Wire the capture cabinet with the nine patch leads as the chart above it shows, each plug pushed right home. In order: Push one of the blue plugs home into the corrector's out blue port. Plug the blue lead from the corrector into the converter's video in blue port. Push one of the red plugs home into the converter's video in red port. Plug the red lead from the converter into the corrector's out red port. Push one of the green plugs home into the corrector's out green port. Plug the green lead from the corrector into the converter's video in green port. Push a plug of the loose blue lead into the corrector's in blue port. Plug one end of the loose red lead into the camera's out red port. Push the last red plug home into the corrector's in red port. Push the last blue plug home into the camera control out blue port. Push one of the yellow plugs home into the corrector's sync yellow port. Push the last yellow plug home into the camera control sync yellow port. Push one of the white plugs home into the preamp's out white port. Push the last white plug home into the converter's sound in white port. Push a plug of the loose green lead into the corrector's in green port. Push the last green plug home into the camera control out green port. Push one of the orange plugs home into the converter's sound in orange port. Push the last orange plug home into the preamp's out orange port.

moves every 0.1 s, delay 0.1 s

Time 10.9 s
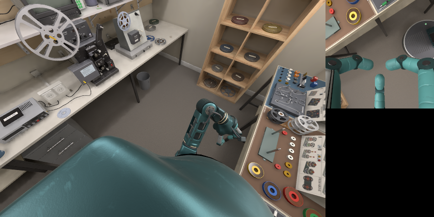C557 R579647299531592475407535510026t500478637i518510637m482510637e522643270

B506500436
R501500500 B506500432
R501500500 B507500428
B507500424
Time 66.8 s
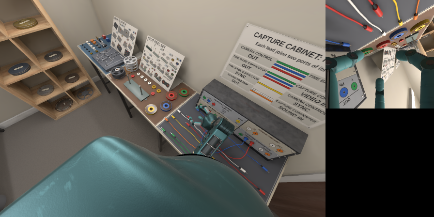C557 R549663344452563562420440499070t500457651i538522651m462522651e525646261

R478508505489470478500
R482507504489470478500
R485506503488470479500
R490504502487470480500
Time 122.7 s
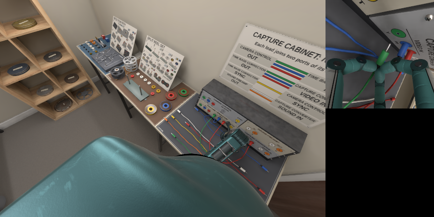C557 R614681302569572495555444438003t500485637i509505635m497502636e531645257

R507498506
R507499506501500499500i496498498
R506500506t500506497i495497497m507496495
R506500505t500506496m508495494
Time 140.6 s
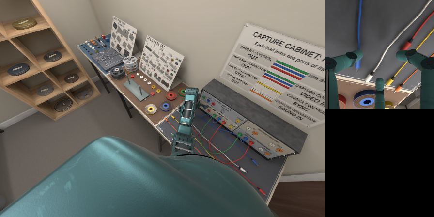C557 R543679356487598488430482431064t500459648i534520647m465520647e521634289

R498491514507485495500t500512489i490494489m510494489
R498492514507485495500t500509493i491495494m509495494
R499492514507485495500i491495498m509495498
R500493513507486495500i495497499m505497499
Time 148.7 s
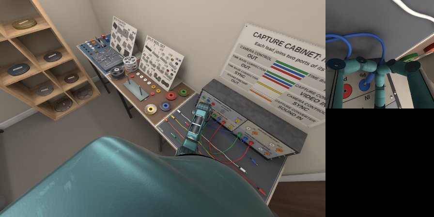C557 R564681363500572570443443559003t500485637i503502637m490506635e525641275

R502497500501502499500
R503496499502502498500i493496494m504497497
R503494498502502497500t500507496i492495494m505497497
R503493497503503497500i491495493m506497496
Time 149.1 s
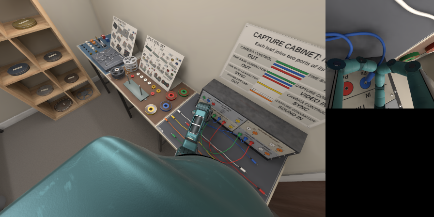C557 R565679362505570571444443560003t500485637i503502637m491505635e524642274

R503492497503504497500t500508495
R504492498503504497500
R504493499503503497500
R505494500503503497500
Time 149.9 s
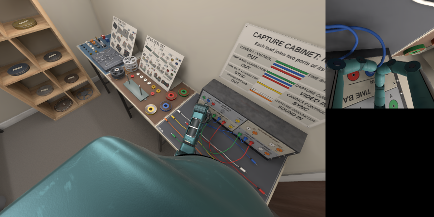C557 R567676361514566574445443561003t500485637i503502637m491505635e522643271

hold
R501499501t500507496i493496494m505497497
R500500500t500502497i502501497m499500499
R499500499t500496499i512507499m493504501
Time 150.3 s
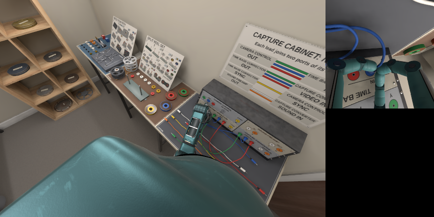C557 R567676361514566574445443561004t500485637i504502636m490506635e522643270

R498498497500500500500t500494499i515509500m491505501
R496494491t500493501i516509501
R494491486t500496500i509505501
R491489481t500499500i503502500
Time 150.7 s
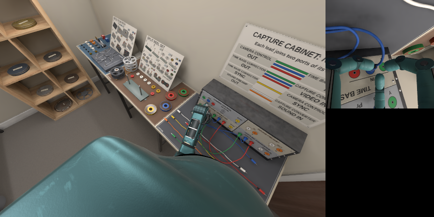C557 R565674357514566574445443561026t500478637i519511636m482510636e521644268

R488488478501501501500
R489489483506508507500
R491492489512515515500
R493495493518522522500
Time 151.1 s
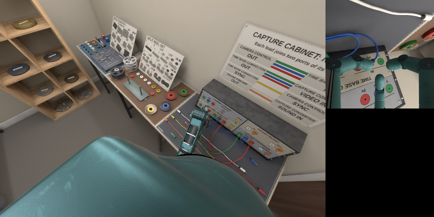C557 R561669350516561578459432561026t500478636i519511636m482510636e518647261

R494496496522527526500
R496498499524529528500
R498500501524529528500
R501503504524529528500
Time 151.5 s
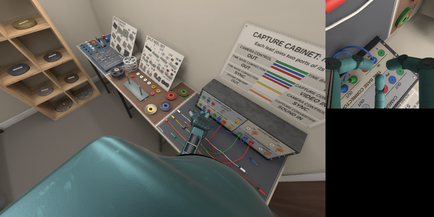C557 R559667350534539586521408533026t500478636i519511636m482510636e514649252

R504505506524530528500
R505507508524530529500
R505510509524529529500
R506511509523528527500
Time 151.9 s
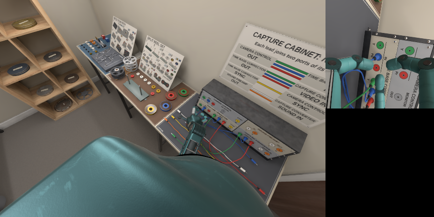C557 R562670353554529579559420489026t500478636i519511636m482510636e511649247

R505512508521526525500
R505511506518521521500
R504509505514516516500
R502505503508509508500
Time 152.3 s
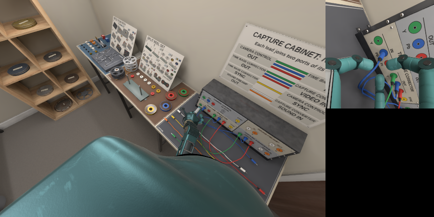C557 R564675355569529566570450449026t500478636i519511636m482510636e511649247

R500501501
R500500499500500500500
hold
R501500501
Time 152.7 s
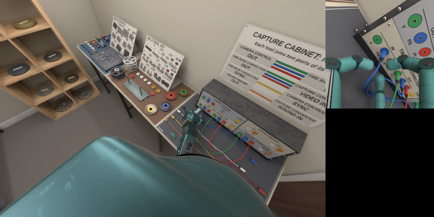C557 R564675355570529565570452446026t500478636i519511636m482510636e511649247

R507502507503500496500
R514504513506500493500t500503500i498499500m502499500
R516503513506500494500t500503499i498499499m502499499
R513501511504500496500t500507497i493496496m508496496
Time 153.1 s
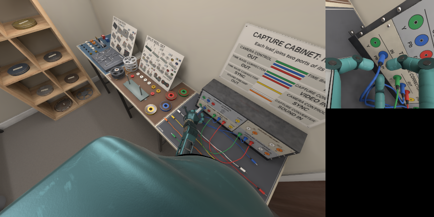C557 R569676360572520567566451443023t500480636i518510636m483510636e513649251

R509500509t500504500i497498500m503498500
R506500506t500503501i497498501m503498501
R503500503t500502502i498499503m502499503
R501500501t500503501i497498501m503498501
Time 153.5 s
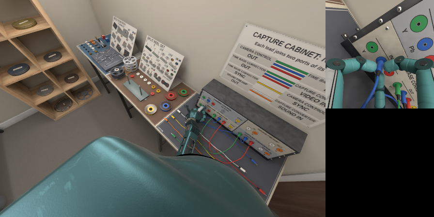C557 R572676363572517567565451442013t500485637i513508637m487507637e514648254

Rt500504500i496498500m504498500
Rt500499500i495497500m505497500
Rm500500499
Rt500507495i491495493m509495492
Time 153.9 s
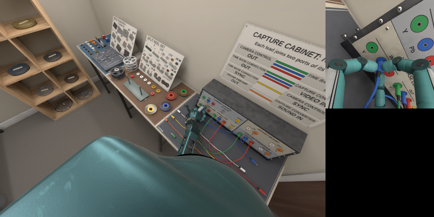C557 R572676363572517567565451442010t500485637i511506638m489506638e514648254

Rt500516489i484490484m517490483
Rt500516489i483490483m518489484
R500502500i482490482m518489484
Rt500516488i480488480m520488481
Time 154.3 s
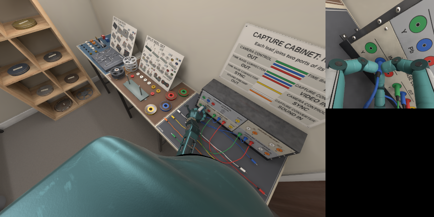C557 R572676363572517567565451442007t500488636i510506636m490506636e514648255

R501502501t500518487i478487477m522487479
R502502502t500518485i477487475m523486477
R504503504
R506503505
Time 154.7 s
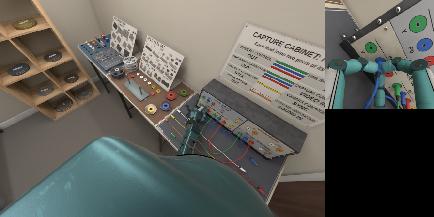C557 R573676364572517567565451442007t500488635i510506636m490506635e515648256

R507503507
R509503509
R510503510
R509503509
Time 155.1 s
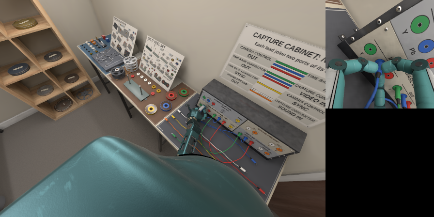C557 R575676365572517567565451442008t500488635i511506635m490506635e517648258

Ri477487477
hold
hold
R505503505
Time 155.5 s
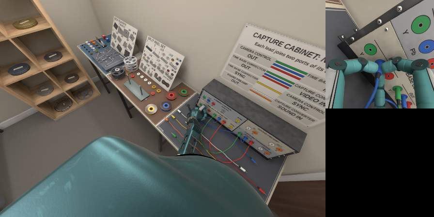C557 R575676365572517567565451442008t500488635i511506635m490506635e517648259

R503502503i477487478
R502502502t500512491i483490485m517490485
R501501501t500501498i497498496m504498496
R501501501t500492501i507504501m493504501
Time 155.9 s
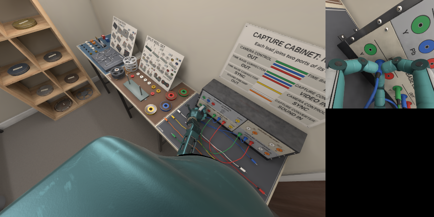C557 R574676364572517567565451442008t500487635i510506635m490506635e516648256

R500501500t500491502i509505501m491505501
R499500499t500490502i510506502m490506502
R497499498t500496501i505503501m495503501
R492498493499500501500i501501500
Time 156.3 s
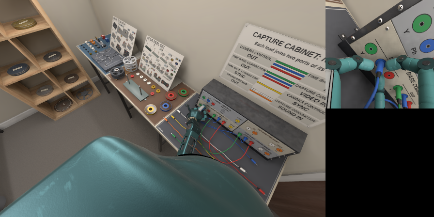C557 R573676363572518567565451442029t500477636i520511636m481511636e515648256

R487498488497500503500t500501500m501500500
R481497483495499505500
R478494481493499505500
R482489490493495496500
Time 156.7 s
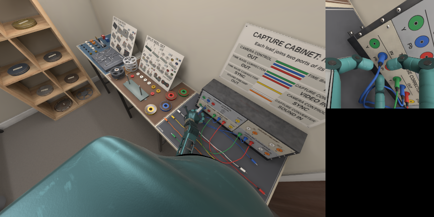C557 R564674356570527566569450448027t500478636i519511636m481511636e511649249

R488484503494489484500
R488480512494483474500
R483476515493479468500
R479475516492477466500
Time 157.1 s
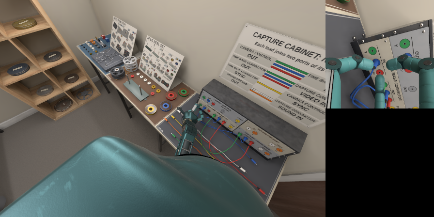C557 R559666360560511579557424468027t500478636i519511636m481511636e511649247

R477478515491477466500
R475481513491477466500
R474485513491477466500
R474489512491476466500
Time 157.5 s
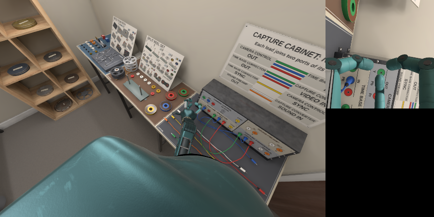C557 R547657367531499595518402493027t500478636i519511636m481511636e511649249

R474493509490476466500
R474498506489477467500
R475501504488477467500
R478505501488476468500
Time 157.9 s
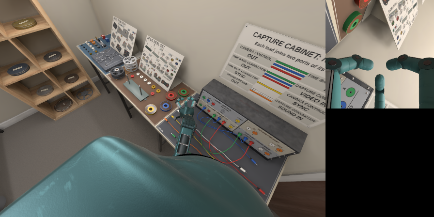C557 R535656370497508600468406507027t500478636i519511636m481511636e512649252

R481508498487476468500
R485511495486477469500
R488513492485477470500
R492515488484477471500
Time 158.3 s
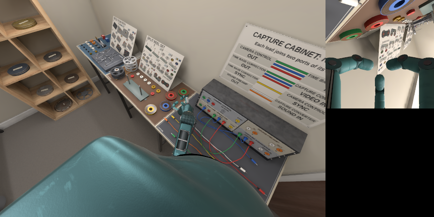C557 R528661368473536589426433505027t500478636i519511636m481511636e513648256

R496515486484477472500
R501515484483477473500
R505515482482477473500
R509513479481478474500
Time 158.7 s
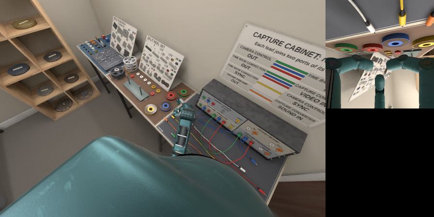C557 R528670359469573561405472486027t500478636i519511636m481511636e513647261

R513512477480478475500
R516509476479478477500
R518507475478479478500
R520503475478480480500
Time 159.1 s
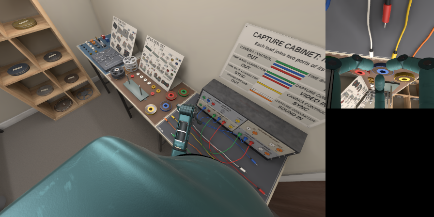C557 R535674349481593531407494463027t500478636i519511636m481511636e514646266

R521501476479481482500
R518499480482484486500
R513498485486488490500
R507498492492494494500
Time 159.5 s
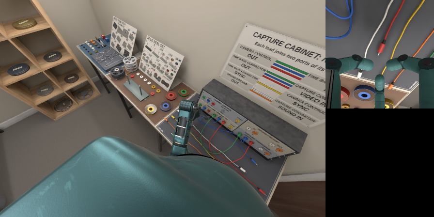C557 R543674339498600502418500443027t500478636i519511636m481511636e515644270

hold
hold
hold
R502512496t500498500i502501500m498501500
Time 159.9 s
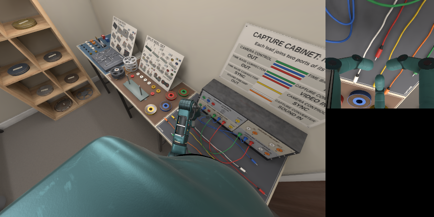C557 R543674338500600500419500442027t500478636i519511636m481511636e515644270

R505524492500501501500
R507529490500502501500t500498500
R506527490
R503522494
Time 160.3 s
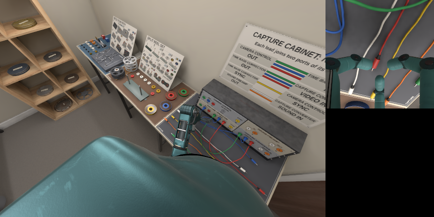C557 R545684335499600500418499443031t500476637i521512636m480512636e515646264

R501518498
R500513500
R500509500
hold
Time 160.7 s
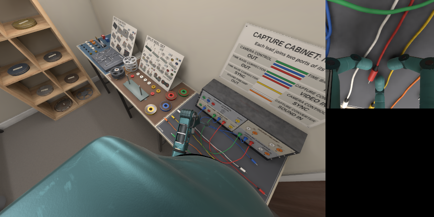C557 R546691334499600500418499443031t500476637i521512636m480512636e514647262

R500501500
Rt500503500i498499500m502499500
Rt500506500i496498500m504498500
hold
R500501499500501500500i496498500m504498500
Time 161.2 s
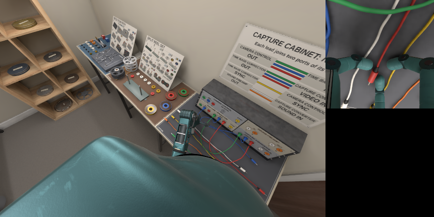C557 R546691334500600500418500443024t500481636i518510636m482510636e514647262

Rt500503500i496498500m504498500
R500500500500500500500t500503500i496498500m504498500
Rt500503500i496498500m504498500
R500501500t500504500i496498500m504498500
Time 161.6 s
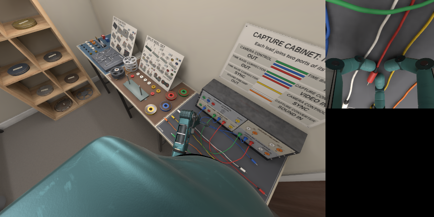C557 R546691334500600500417500444017t500483636i515508636m486508636e514647262

Rt500499500i496498500m504498500
Ri496498500m501500500
Ri496498500
Ri496498500m499501500
